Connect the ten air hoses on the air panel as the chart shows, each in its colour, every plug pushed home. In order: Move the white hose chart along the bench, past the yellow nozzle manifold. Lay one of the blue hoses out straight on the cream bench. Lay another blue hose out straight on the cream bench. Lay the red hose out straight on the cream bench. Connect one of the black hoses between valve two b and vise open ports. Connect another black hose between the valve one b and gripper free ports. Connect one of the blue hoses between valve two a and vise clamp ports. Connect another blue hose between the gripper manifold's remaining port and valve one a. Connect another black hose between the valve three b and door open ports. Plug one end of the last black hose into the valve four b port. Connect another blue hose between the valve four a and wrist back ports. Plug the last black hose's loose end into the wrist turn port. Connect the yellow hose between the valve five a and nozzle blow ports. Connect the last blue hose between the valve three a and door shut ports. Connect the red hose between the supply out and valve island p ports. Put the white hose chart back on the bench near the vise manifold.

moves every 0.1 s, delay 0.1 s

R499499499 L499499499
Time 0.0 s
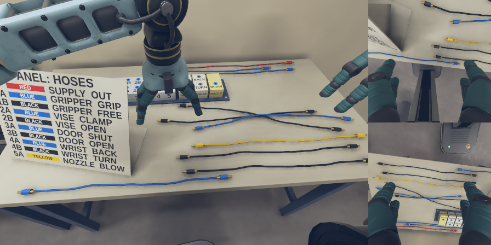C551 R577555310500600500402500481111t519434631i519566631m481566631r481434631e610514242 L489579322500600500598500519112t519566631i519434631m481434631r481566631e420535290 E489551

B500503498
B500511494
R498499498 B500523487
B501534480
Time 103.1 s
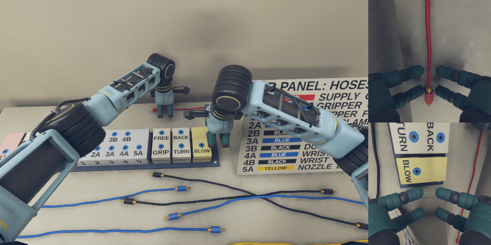C554 R520617326499598520498480598016t519484609i519516609m481516609r481484609e589584288 L480646369500600503503503400015t519516609i519484609m481484609r481516609e442579301 E500554

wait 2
Lt500501501
Lr500500501
hold
Lt500496501i500505500m500505500r500496501
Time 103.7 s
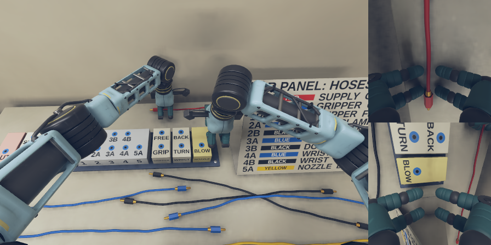C554 R520618326499598520498480598016t519484609i519516609m481516609r481484609e589584288 L480647369500600504503504400015t519515608i519484609m481484609r481516608e442580301 E500554

hold
Lt500495500r500496500
Lt500495500i500505500m500505500r500496500
Lt500495500i500505500m500505500r500496500
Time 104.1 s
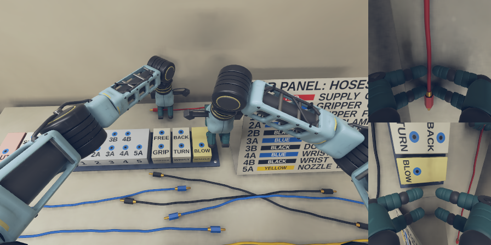C554 R520617326499598520498480598016t519484609i519516609m481516609r481484609e589584288 L480648369500600504503504400005t519511608i519489609m481488609r481512608e442580301 E500554

Lt500496501m500502501r500496501
Lt500499500i500501500r500500501
Lt500493495i500511492m500511492r500490493
Lt500487488i500520482m500520482r500482483
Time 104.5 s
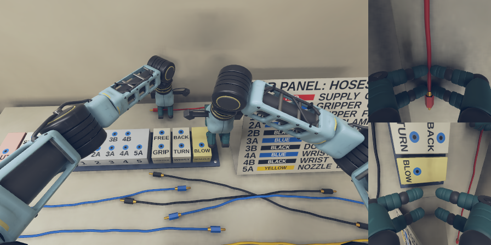C554 R520617326499598520498480598016t519484609i519516609m481516609r481484609e589584289 L480647369500600504503504400002t519508610i519490610m481490610r481510609e442580301 E500554

Lt500484484i500524474m500524474r500477475
hold
Li500521476m500522476
Lr500478477
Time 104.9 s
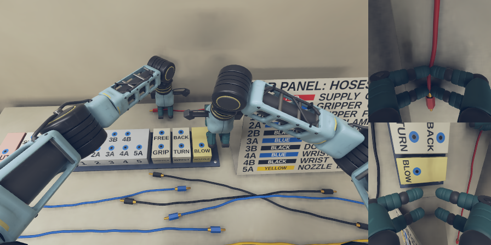C554 R520617326499598520498480598016t519484609i519516609m481516609r481484609e589584288 L480648369500600504502504400000t519507608i519493608m481492609r481508608e442580301 E500554

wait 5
L499497499
L499493499
L500489499t500486486i500520478m500521477r500479478
L501486499t500488489i500518483m500518482r500482483
L501488499t500490493i500514488m500515487r500485488
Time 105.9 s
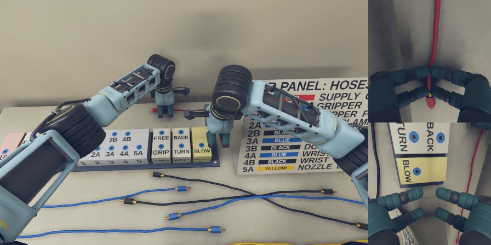C554 R520617326499598520498480598016t519484609i519516609m481516609r481484609e589584288 L480646369500600504502504400000t519507608i519493608m481492609r481509608e442580301 E500554

L501492498t500493494i500511491m500512490r500489491
hold
Lt500492494r500488491
hold
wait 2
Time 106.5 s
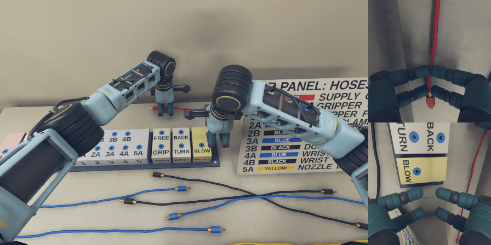C554 R520617326499598520498480598016t519484609i519516609m481516609r481484609e589584288 L481643369500600504503504400000t519507608i519493609m481491609r481509609e441579302 E500554

Ri500499500m500499500r500501500 L482499497
Rt500502499i500497498m500497498r500504498 L464499495
Rt500501500i500499500m500499500r500501500 L448499493499499500500e453506494
Rt500501500 L442499492i500513489m500514488r500487489e452504492
R498500501499500500500 L439499492t500490492i500515487m500516486r500484487e453502490
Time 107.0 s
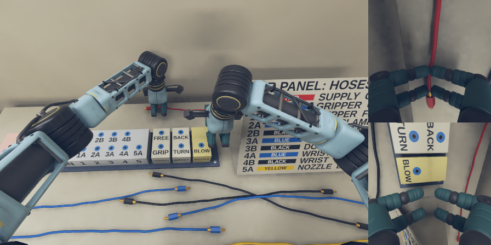C554 R520617326499598520498480598013t519485609i519514608m481514608r481486609e589584288 L472643368500600504503504400000t519507608i519493609m481491609r481509609e432581301 E500554

R497501504498500500500r500499500 L438499492t500488490i500517484m500518483r500482484e456502487
R493503512496500500500 L438499492t500487488i500519481m500520480r500481481e458501486
R489505522495500500500 L438500491499499500500t500486487i500520479m500521478r500479479e461499485
R482509534495500500500 L438499492t500485485i500521476m500522475r500478476
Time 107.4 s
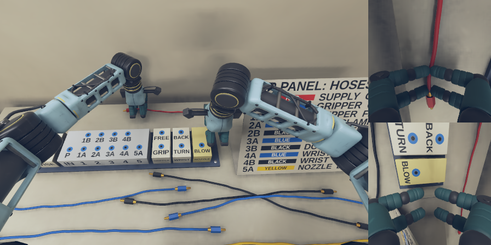C554 R519618327499598518498482598013t519485609i519515609m481515609r481485609e587584289 L453643366500600503503503400000t519507608i519493609m481491609r481509609e416582297 E500554

R478511543495500499500 L437500492t500486487i500519480m500520479r500480480
R474514549495500499500 L438499492t500489491i500516485m500517484r500483485
R473516551496500500500 L439499492499499500500t500491493i500512489m500514488r500487489
R473517552496500500500 L440499492t500492494i500511491m500512490r500488491
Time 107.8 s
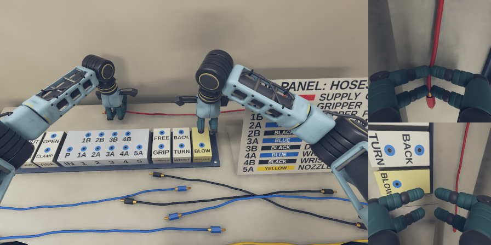C554 R513621340500599511498489599013t519485609i519515609m481515609r481485609e577583295 L433643364501600503504503400000t519507608i519493608m481491609r481509609e405581291 E500554

R474518551497500501500 L440499492
R476518546497499500500 L439498492499499501500
R480518539497499500500 L439498491
R486516528497500500500 L440498491
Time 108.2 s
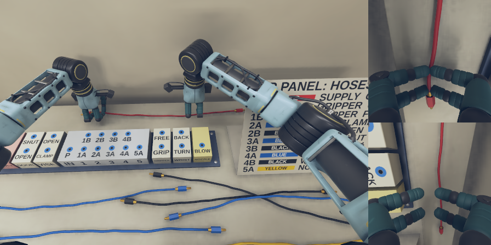C554 R505627357500600504498496600013t519485609i519515609m481515609r481485609e559579300 L413643362501600502505502400000t519507608i519493609m481491609r481509609e397580286 E500554

R492514518497500500500 L441499492
R497511509 L445499492
R500510503 L449498493499499501500
R501509500 L454498493
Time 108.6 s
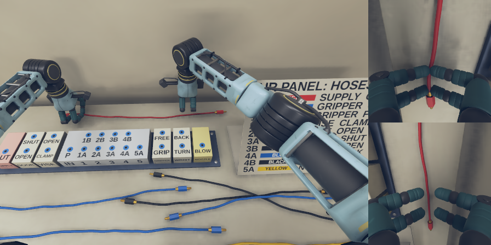C554 R501633364500600499498501600013t519485609i519515609m481515609r481485609e545573301 L394643360501600501506501400000t519507608i519493609m481491609r481509609e393578283 E500554

R501510499 L457498494i500513489m500514488r500487489
R501510498 L460499494t500490492i500515487m500516486r500485487
R501509498 L464499494t500491493i500513489m500514488r500487489
R501506498 L475499495t500492494i500512490m500513489
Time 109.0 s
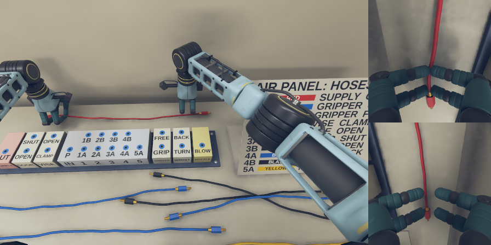C554 R501636365500600500497500600013t519485609i519515609m481515609r481485609e543574301 L379643358500600500506500400000t519507608i519493608m481491609r481509609e392576283 E500554

hold
hold
Li500511491m500513490r500488490
hold
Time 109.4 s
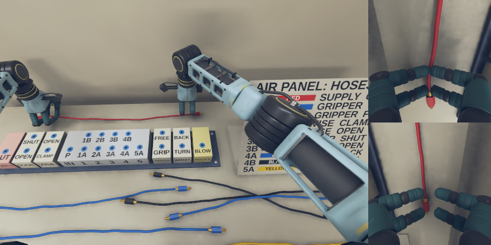C554 R501638365500600500497500600013t519485609i519515609m481515609r481485609e543574301 L372643358500600500506500400000t519507608i519493609m481491609r481509609e392575284 E500554

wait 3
R502499497 L502498499
hold
hold
R502499498 L502498498
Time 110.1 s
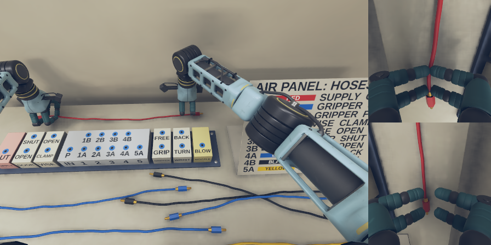C554 R501638365500600500497500600013t519485609i519515609m481515609r481485609e543575301 L372643358500600500506500400000t519507608i519493609m481491609r481509609e392575284 E500554

hold
hold
hold
R501503496500499500500t500499500i500501500m500502500r500499500
R501508494500498501500
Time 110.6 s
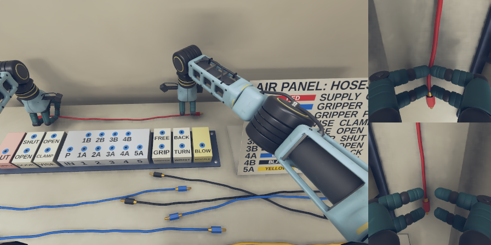C554 R501638365500600500497500600013t519485609i519515609m481515609r481485609e543575301 L373643358500600500506500400000t519507608i519493609m481491609r481509609e392575284 E500554

R500512492500497501500m500501500
R500513492500497501500
R500516493
R501518495
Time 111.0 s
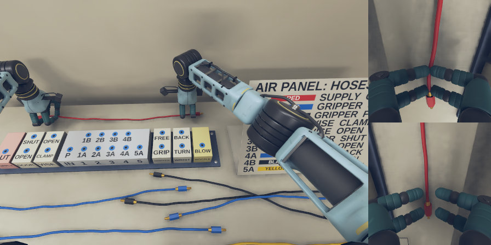C554 R501641363500600500495500600015t519484609i519516609m481516609r481484609e544577300 L373643358500600500506500400000t519507608i519493609m481491609r481509609e392575284 E500554

R501517497501499500500
R501514498
hold
hold
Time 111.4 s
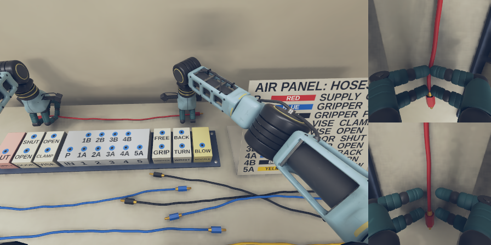C554 R501647362500600500493500600015t519484609i519516609m481516609r481484609e543579299 L373643358500600500506500400000t519507608i519493609m481491609r481509609e392575284 E500554

R501500499500500500500
hold
hold
R502500498
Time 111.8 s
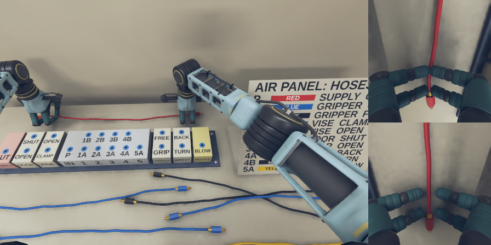C554 R501648363500600500493500600015t519484609i519516609m481516609r481484609e542579299 L373643358500600500506500400000t519507608i519493609m481491609r481509609e392575284 E500554

Ri500501500
hold
hold
Rt500505500i500495500m500495500r500505500
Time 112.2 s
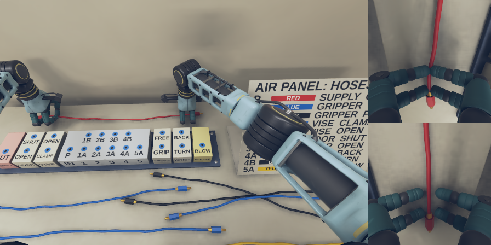C554 R501648362500600500493500600016t519484609i519516609m481516609r481484609e543579299 L373643358500600500506500400000t519507608i519493609m481491609r481509609e392575284 E500554

hold
Rt500505500
Rt500505500i500495500m500495500r500505500
Rt500505500i500495500
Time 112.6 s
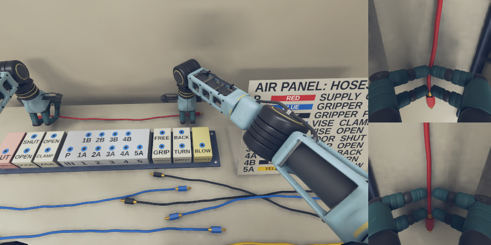C554 R501648362500600500493500600005t519489609i519511609m481511609r481489609e543579299 L373643358500600500506500400000t519507608i519493609m481491609r481509609e392575284 E500554

Rt500505500m500501500r500499500
Rt500505500i500495500m500501500r500499500
Rt500503497i500494496m500494496r500506496
Rt500509491i500485487m500484488r500516488
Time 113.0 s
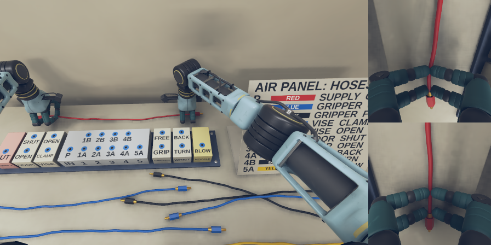C554 R501647363500600500493500600001t519493610i519510610m481511609r481489609e543579299 L373643358500600500506500400000t519507608i519493609m481491609r481509609e392575284 E500554

Rt500515484i500478476m500477478r500522478
Rt500516484i500477475m500477476r500523476
Ri500478476
Rt500515486i500479477
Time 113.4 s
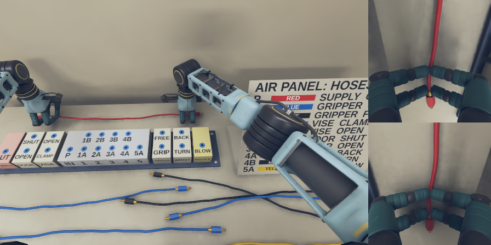C554 R501648362500600500493500600000t519494608i519507608m481508608r481491608e543579299 L373643358500600500506500400000t519507608i519493609m481491609r481509609e392575284 E500554

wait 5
R501497498r500522477
R501492498
R501482498 L501493499
R501470498 L501482498
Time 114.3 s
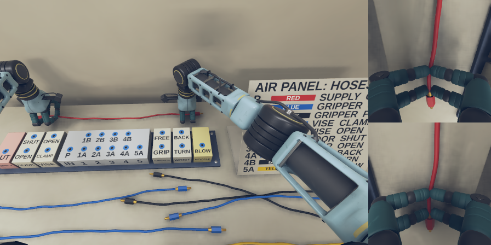C554 R501647362500600500493500600000t519494608i519507608m481509608r481492608e543579299 L373643358500600500506500400000t519507608i519493609m481491609r481509609e392575284 E500554

R500461498 L501470498e492487499
R500455498 L501461498
R500453498e507481508 L501456498i500513489m500514488r500487489
R500453498t500514487i500480479m500479478r500521479 L502454498t500490492i500515487m500516486r500484486
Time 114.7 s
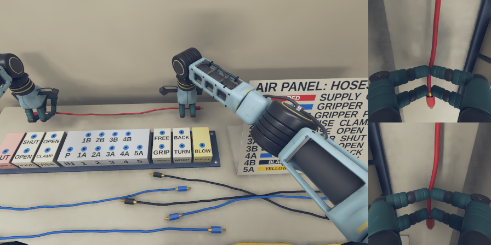C554 R500636362500600500493500600000t519494608i519507608m481508608r481492608e547577300 L372636358499600500506500400000t519507608i519493609m481491609r481509609e389572282 E500554

R501461498t500512489i500481482m500481481r500519482 L501461499t500488490i500517484m500518483r500482484
R501475498t500511491i500483485m500483484r500517485 L502475499t500487489i500519482m500520481r500481481
Rt500509492i500486488m500485487r500515488 Lt500486487i500520479m500521478r500479478
Rt500508494i500488490m500487490r500512490 L501496498t500488490i500518483m500519482r500482483
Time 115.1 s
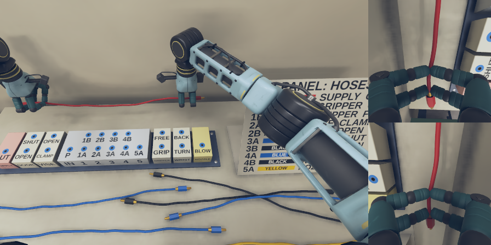C554 R500623362500600501493499600000t519493608i519507608m481509608r481492608e549572303 L373623358500600501506501400000t519507608i519493608m481491609r481509609e387568282 E500554

Rt500506496i500490493m500490492r500510493 Lt500490492i500514487m500515486r500485487
Rt500504498i500493496m500493495r500507496 L501498498t500492494i500511491m500512490r500488490
Rt500502499i500496498m500496497r500504498
hold
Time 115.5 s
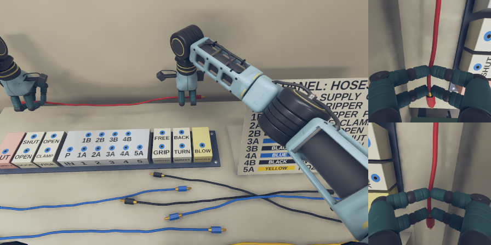C554 R500623362500600500493500600000t519493608i519508609m481509609r481491609e549571303 L373622358500600500506500400000t519507608i519493609m481491609r481509609e387567281 E500554

hold
Rm500495497
R501499499
R501494499e497494500 L501494499e503495504
R501486499e497486500 L501486499e503487504
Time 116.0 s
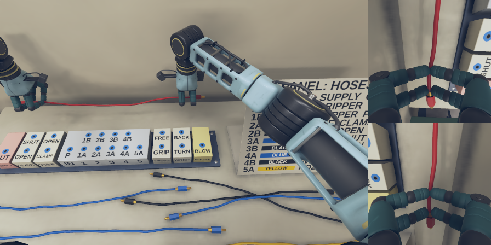C554 R500623362500600500493500600000t519493609i519508609m481510609r481491609e549571303 L373622358500600500506500400000t519507608i519493609m481491609r481509609e387567282 E500554

R501478498e498478500 L501477499e503479504
R501474498e498474500 L501473498e503474503
R501477498e498476500 L501476498e503476503
R501485498e497483500 L501484498e503484503
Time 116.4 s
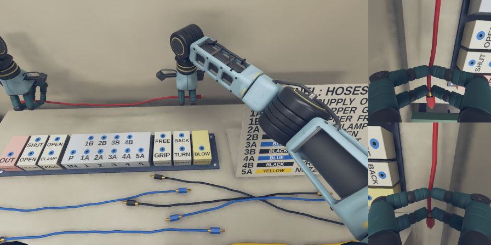C554 R500622362500600500493500600000t519493609i519508609m481510609r481491609e549572303 L373622358500600500506500400000t519507608i519493609m481491609r481509609e387568282 E500554

hold
hold
hold
hold
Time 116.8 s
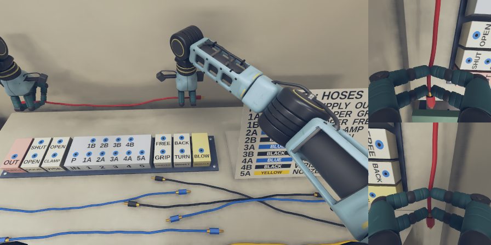C554 R500623362500600500493500600000t519493609i519508609m481510609r481491609e549571303 L373622358500600500506500400000t519507608i519493609m481491609r481509609e387567282 E500554

hold
B498501500
L502499498 B492503500
B483507500
B473512501
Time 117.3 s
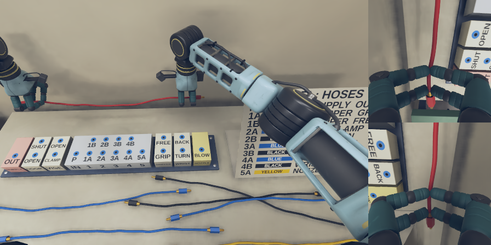C555 R500623362500600500493500600000t519493609i519508609m481510610r481491609e549571302 L372622357500600500506500400000t519507608i519493609m481491609r481509609e387567281 E500554

B464516501
B455520501
B448523501
B443525502
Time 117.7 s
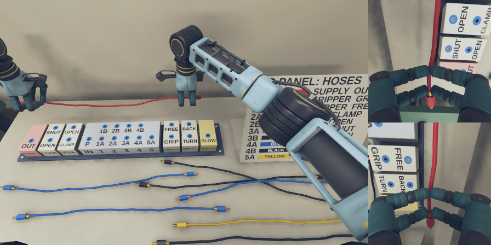C555 R500623362500600500493500600000t519493609i519508609m481510609r481491609e550571305 L372622357500600500506500400000t519507608i519493609m481491609r481509609e388567283 E500554

B439526502
R502499499 B436528502
B435529502
B435528502
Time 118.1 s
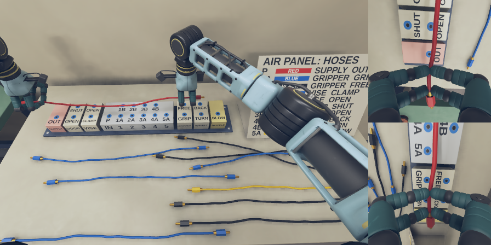C555 R500623362500600500493500600000t519493609i519508609m481510610r481491609e551571306 L373622357500600500506500400000t519507608i519493609m481491609r481509609e388567285 E500554

B437527502
B440526501
B445524501
B452521501
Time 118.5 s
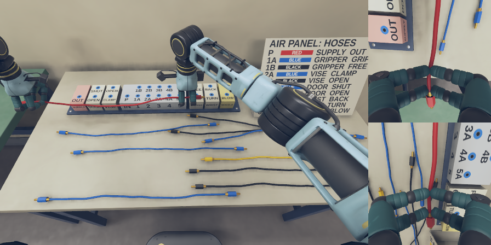C554 R500623363500600500493500600000t519493609i519508609m481510610r481491609e551571306 L373622358500600500506500400000t519507608i519493609m481491609r481509609e389567285 E500554

B460518502
B468514501
B477510501
B487506500
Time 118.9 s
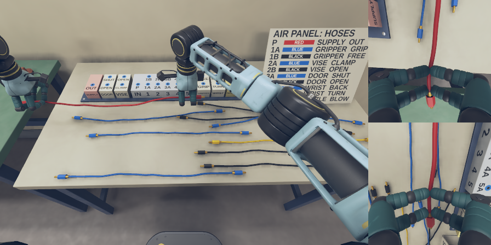C554 R501623363500600500493500600000t519493609i519508609m481510610r481491609e550571305 L373622358500600500506500400000t519507608i519493609m481491609r481509609e389568284 E500554

hold
hold
hold
hold
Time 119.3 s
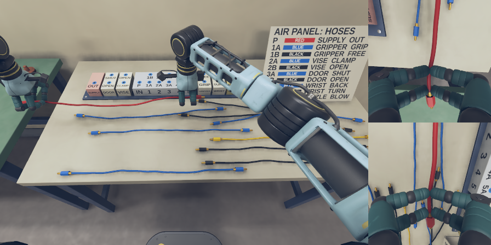C554 R500623363500600500493500600000t519493609i519508609m481510610r481491609e549571302 L373622358500600500506500400000t519507608i519493609m481491609r481509609e388567282 E500554

hold
hold
hold
hold
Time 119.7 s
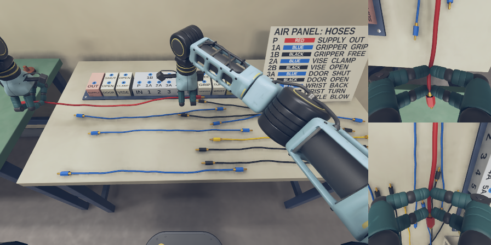C554 R500623362500600500493500600000t519493609i519508609m481510610r481491609e549571303 L373622358500600500506500400000t519507608i519493609m481491609r481509609e387567282 E500554

hold
hold
hold
hold
R504502486500502500500 L502502485500499500500
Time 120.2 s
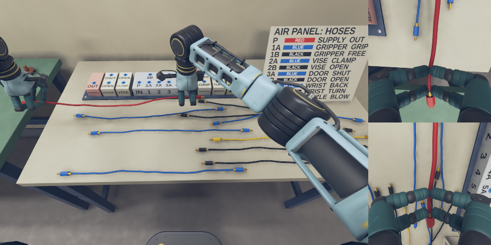C554 R500623362500600500493500600000t519493609i519508609m481510610r481491609e549571303 L373622358500600500506500400000t519507608i519493609m481491609r481509609e387567282 E500554

R506507474500503500500 L504507471500497500500
R508518460500504500500 L505518455500496500500
R509530452500504500500 L507529446t500491493i500514488m500515487r500486488
R509540450 L508540443500497499500t500489491i500516485m500517484r500483485
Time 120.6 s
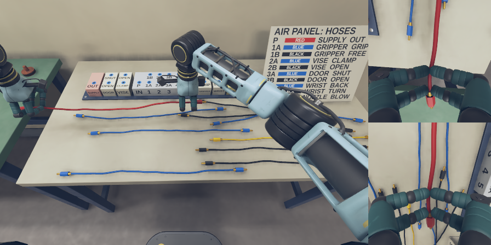C555 R501625356500600501496499600000t519493609i519508609m481510610r481491609e555576301 L373625351499600501509501400000t519507608i519493609m481491609r481509609e382568274 E500554

R509546452499503500500 L508546445499497499500t500488490i500518483m500519482r500482483
R507552461499503501500 L506551455499497499500t500486488i500520480m500521479r500480480
R506555471499503500500 L505554467499497499500t500485486i500521477m500522476r500478477
R504553483 L502553481t500485485i500522476m500522475r500478475
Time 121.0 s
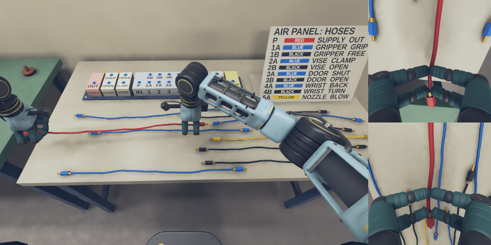C554 R503639342500600501499499600000t519493609i519508609m481510610r481491609e565588296 L375639335499600500512501401000t519507608i519493609m481491609r481509609e375568259 E500554

R502546492e497513492 L502546490
R501530497e497506496 L501531496
R501516499500501501500
hold
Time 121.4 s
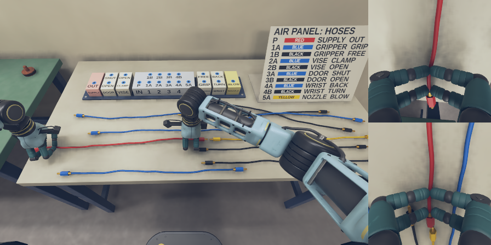C554 R504654338501600500501500600000t519493609i519508609m481510610r481491609e565593292 L376654330500600500514500401000t519507608i519493608m481492609r481509609e375572258 E500554

Lt500487488i500519480m500520479r500480480
Lt500489491i500516485m500517484r500483485
R501499499t500503498r500505496 Lt500491493i500513489m500514488r500487489
Rt500502498i500496497 Lt500493494i500511490m500512490r500488490
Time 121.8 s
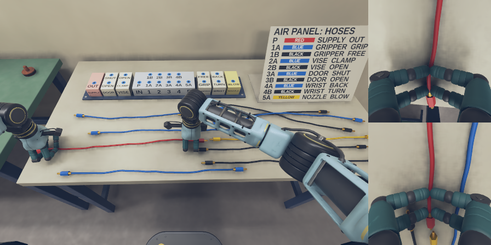C554 R504656338500600500502500600000t519493609i519508609m481510610r481491609e565593292 L376656330500600500514500401000t519507608i519493609m481491609r481509609e375572258 E500554

R501498499t500498499i500500499m500499498r500501498 L500498499t500498497i500504495m500506494r500494494
Rt500493500i500505500m500504499r500496499 L501497499t500505500i500496499m500497499r500503499
R501497499t500492500i500507500m500506500r500494500 Lt500508501i500492501m500494500r500506500
R501491499i500507500m500506500r500494500 L501490499t500508502i500491501m500493500r500507501
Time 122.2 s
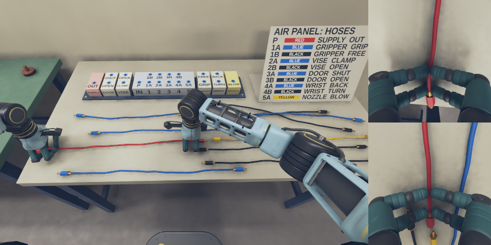C554 R504656338500600500502500600003t519490609i519510609m481511609r481490609e565593292 L375656330500600500514500401000t519508608i519492608m481490609r481510608e375572258 E500554

R501477499i500504500m500503500 L501477499i500494501
R501464499r500499500 L501463499t500502500i500498500m500498500r500502500
R501456499 L501455499
R501453499 L500452499t500499500
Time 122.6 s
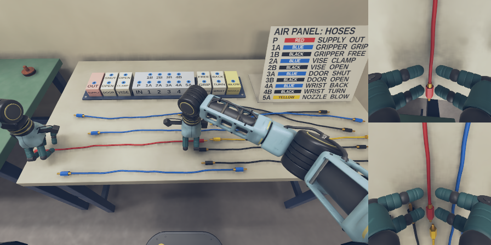C554 R504650338500600500502500600015t519484609i519516609m481516609r481484609e567592293 L376650330500600500514500401016t519516609i519484609m481484609r481516609e374570257 E500554

R501452499 L500452499
R501459499 L500459499
R501473499 L501473499
hold
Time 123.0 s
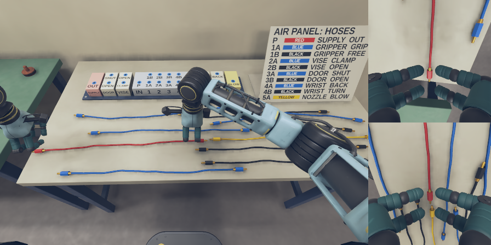C554 R504635338499600501502499600015t519484609i519516609m481516609r481485609e568588295 L375635330500600500514500401015t519515609i519484609m481484609r481516609e372564255 E500554

L501495499
hold
R501499499
hold
